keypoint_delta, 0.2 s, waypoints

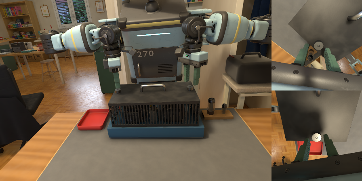R -107 279 707, 0 100 0, 15 -1 -99, 36. L 204 277 669, 0 100 0, -47 0 88, 41. Base. Camera 691, -4 41 91, 100 9 0

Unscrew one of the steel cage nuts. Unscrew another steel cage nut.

R497525499501500498498501506 L497527503502500495497500506 B501500500
